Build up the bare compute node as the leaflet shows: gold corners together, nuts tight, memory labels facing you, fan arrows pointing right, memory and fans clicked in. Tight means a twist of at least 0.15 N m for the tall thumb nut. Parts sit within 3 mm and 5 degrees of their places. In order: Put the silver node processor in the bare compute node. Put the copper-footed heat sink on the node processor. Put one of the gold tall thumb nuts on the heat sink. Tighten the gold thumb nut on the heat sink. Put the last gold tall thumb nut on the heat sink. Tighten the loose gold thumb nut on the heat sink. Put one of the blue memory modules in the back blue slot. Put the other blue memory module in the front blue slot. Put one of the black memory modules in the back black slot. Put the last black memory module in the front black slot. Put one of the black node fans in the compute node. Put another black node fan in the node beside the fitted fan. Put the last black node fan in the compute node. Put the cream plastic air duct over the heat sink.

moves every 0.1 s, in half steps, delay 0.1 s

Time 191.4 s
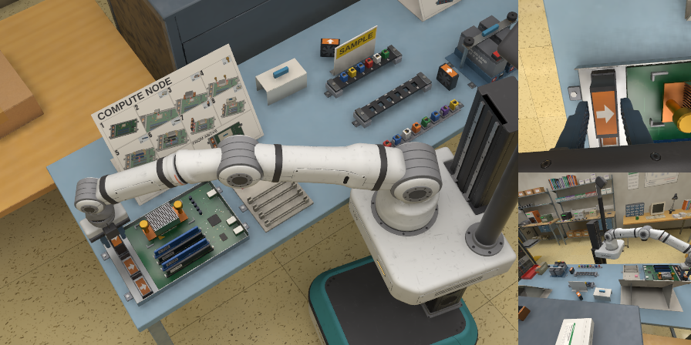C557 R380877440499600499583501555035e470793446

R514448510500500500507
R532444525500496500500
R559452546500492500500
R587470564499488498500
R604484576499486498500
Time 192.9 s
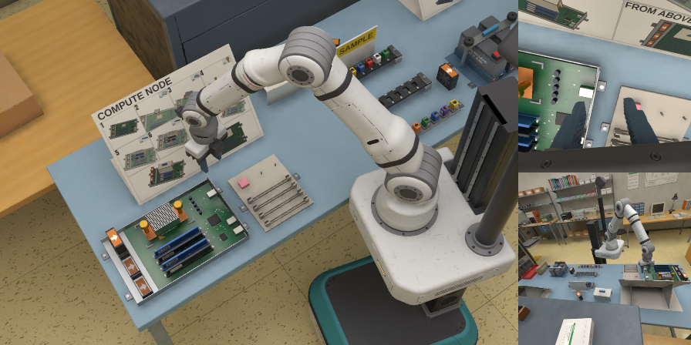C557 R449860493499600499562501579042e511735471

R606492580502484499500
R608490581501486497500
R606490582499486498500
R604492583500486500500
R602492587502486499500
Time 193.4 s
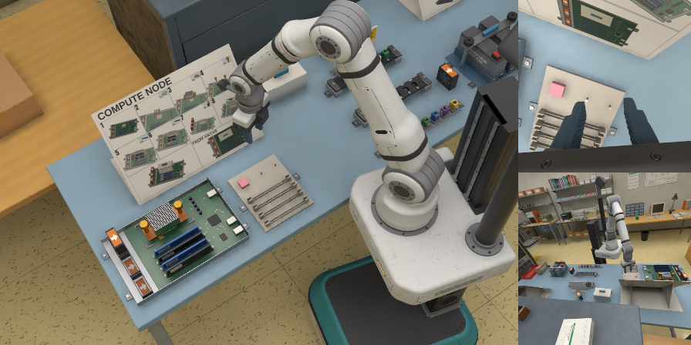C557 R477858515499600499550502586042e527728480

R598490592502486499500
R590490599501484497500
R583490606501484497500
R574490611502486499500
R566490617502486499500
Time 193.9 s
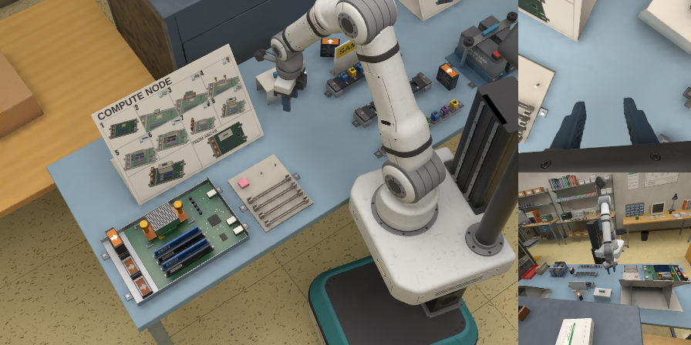C557 R499855538499600499539501592042e537727488

R559490624502486499500
R552490628502486499500
R547490628502486499500
R546492630502486499500
R546492630502486499500
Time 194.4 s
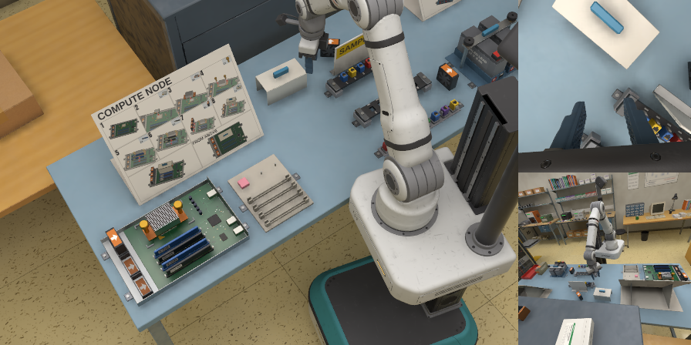C557 R515852574499600500525501597042e544736507

R545500628502486499500
R545514625502486499500
R542538616502486499500
R535564601500488500500
R525572574500492500500
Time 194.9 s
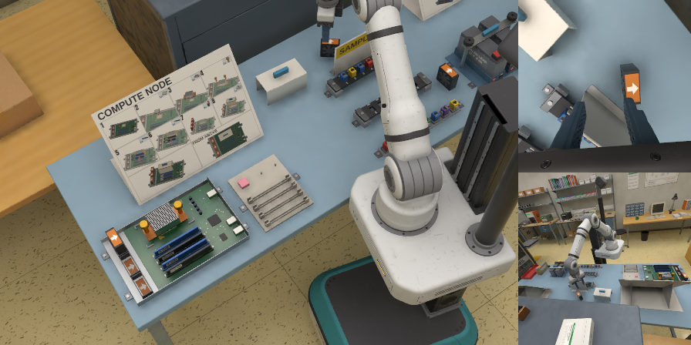C557 R527859605499600499512501599042e548754527

R516562544
R504540518503498501500
R499518506
hold
R500500500
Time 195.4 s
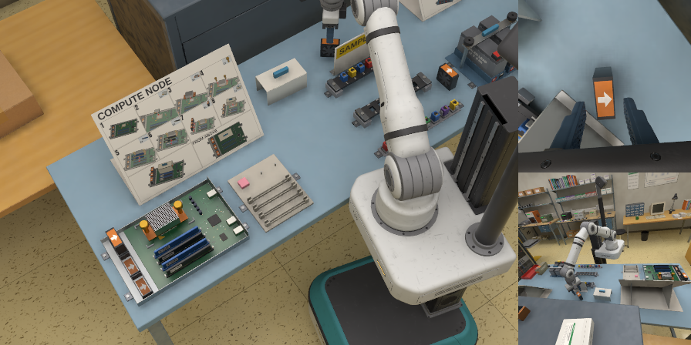C557 R529869611499600500510500599042e548762533

hold
R500508500
R500520500
R500532500
R500538500
R500538500
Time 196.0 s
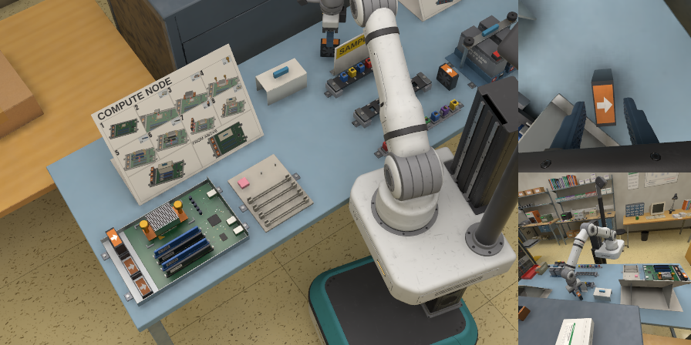C557 R529875611499600500510500599042e548765535

R500532500
R500522500
hold
hold
R500500500500500500473
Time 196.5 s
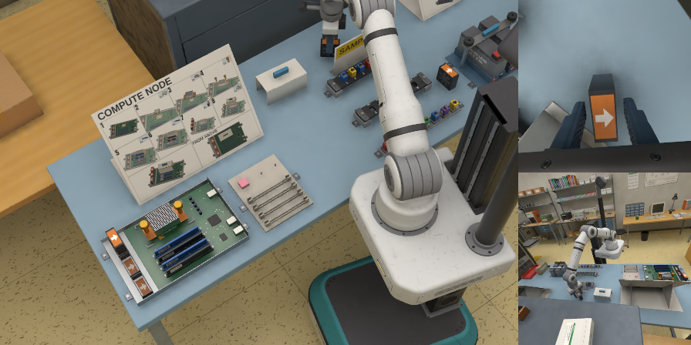C557 R529880611499600500510500599042e547768536

hold
hold
hold
hold
hold
hold
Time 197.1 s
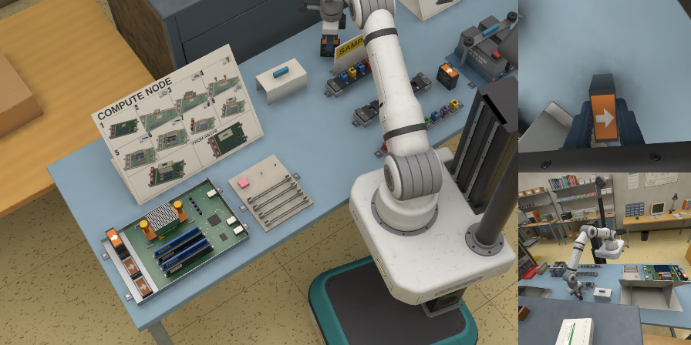C557 R529880611499600500510500599024e547768536

hold
R500476500
R500452500
R500432500
R499426498
R497420492500502500500
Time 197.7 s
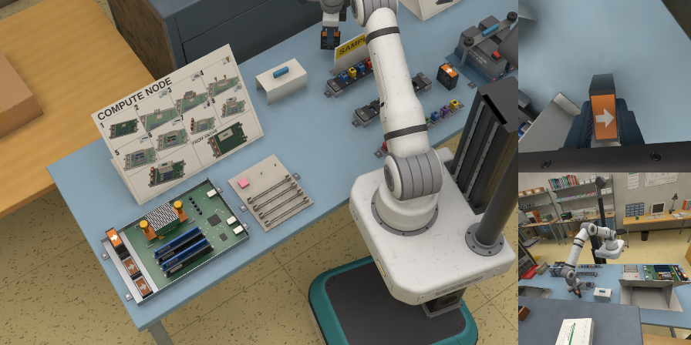C557 R529867611499600500510500599024e548761533

R494418483
R485414457500504500500
R475412433499508498500
R464426409499510498500
R458448392500512500500
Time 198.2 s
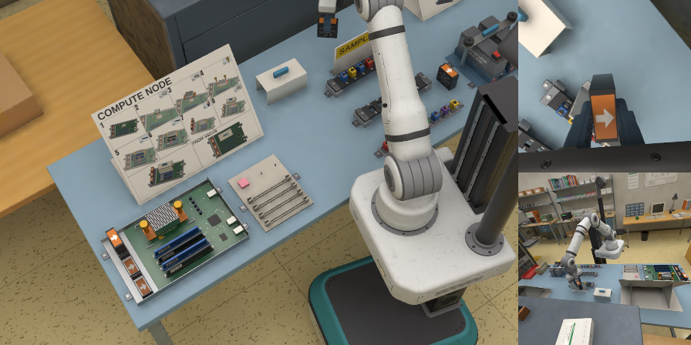C557 R524845597500600501516499599024e548744518

R455478382500514500500
R453498376498514501500
R452508374497514499500
R452508374497514499500
R452510374498514501500
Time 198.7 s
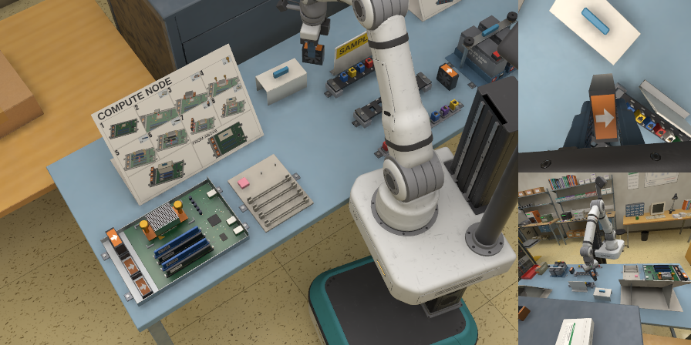C557 R512843568500600500528500596024e545731501

R450510375500514500500
R445510379500514500500
R438510383498514501500
R432510387498514501500
R423510392498514501500
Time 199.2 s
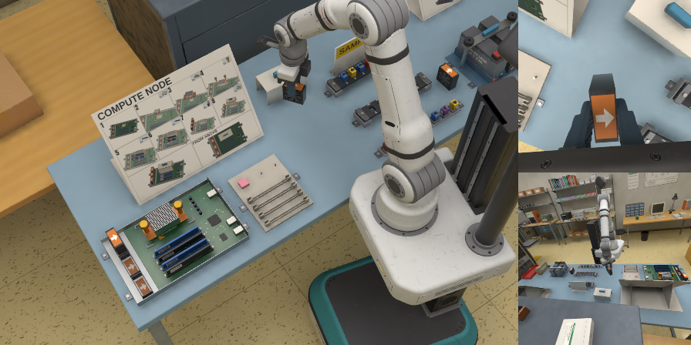C557 R498846536500600501540499592024e542724484

R415510395498514501500
R411508400498514501500
R407508405498514501500
R402510408498514501500
R401510409498514501500
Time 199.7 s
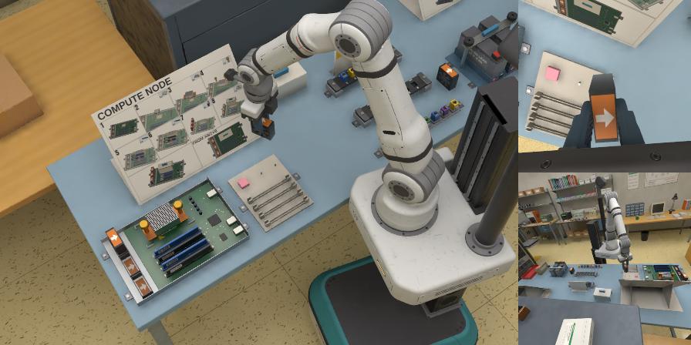C557 R473849506501600500553500585024e530725472

R399508407499514503500
R401508406499514503500
R401510409500514500500
R401510409500514500500
R399510407498514501500
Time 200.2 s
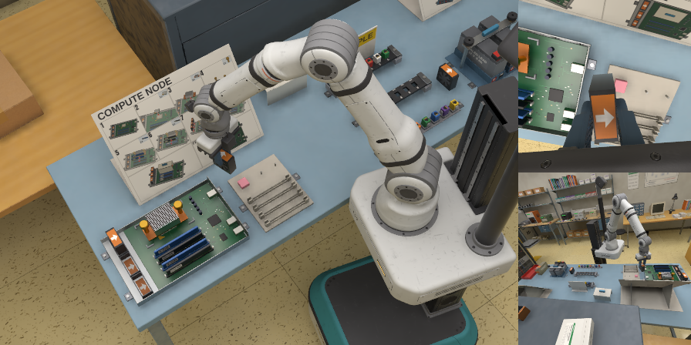C557 R447851481501600500564499577024e515731464

R399508407499514503500
R401508409499514503500
R401510409498514501500
R399510407498514501500
R399510407498514501500
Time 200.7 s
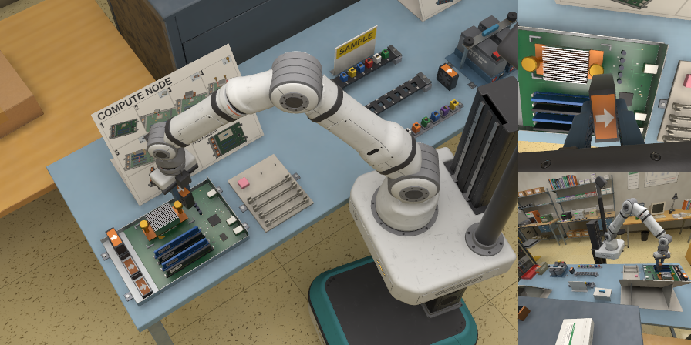C557 R424853459501600500572500569024e502739456

R401510409499516503500
R402510411499516503500
R406510415499514503500
R425510429500510500500
R447510449500508500500
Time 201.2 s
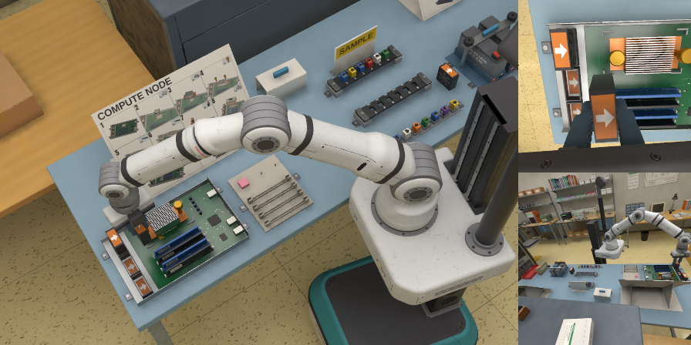C557 R397856434501600500581500558024e483761443

R464508468
R475512478499504503500
R478536481
R481560481498502501500
R488566489
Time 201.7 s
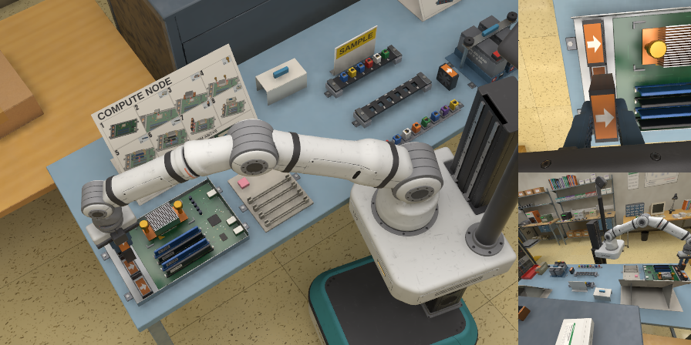C557 R390862427500600499583501556024e478770440

R495552496
R500526500
hold
hold
hold
R500510500
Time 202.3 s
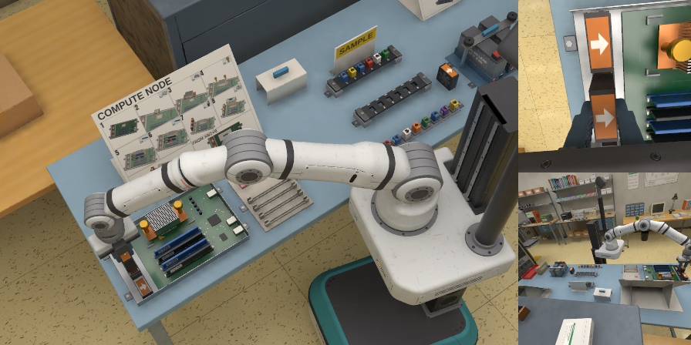C557 R389871426500600499583501555024e475777439

R500520500502500499500
R500526500
R500526500
R500526500
R500526500
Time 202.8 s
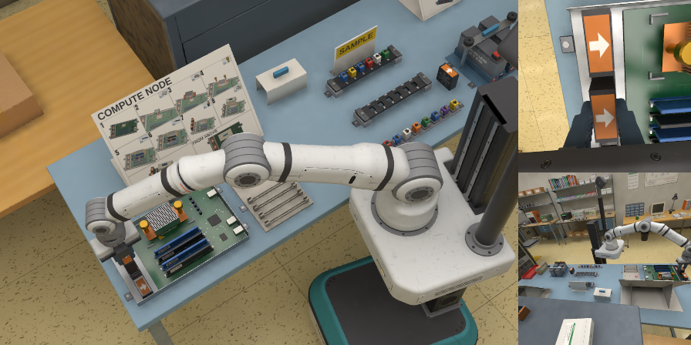C557 R389876426500600500583500555024e474780438

R502522499
R502524499
R500524500
R500522500
R500514500
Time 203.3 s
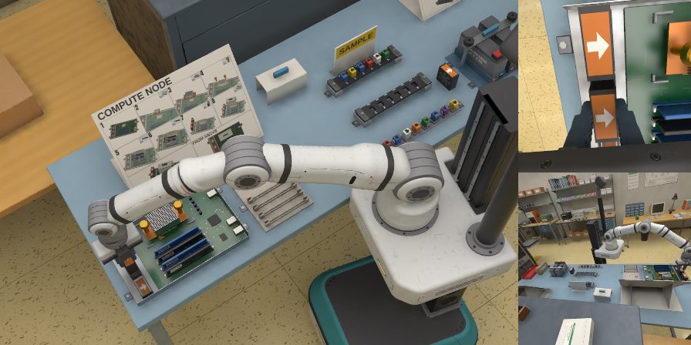C557 R389879426500600499583500555024e473782438

R500506500
R500498500
R500494500
R500492500
hold
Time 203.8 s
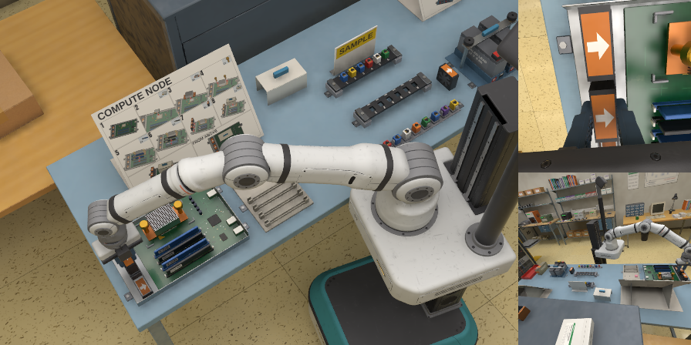C557 R389879426500600499583500555024e474781439

hold
R500492500500500500511
hold
hold
hold
R503492501
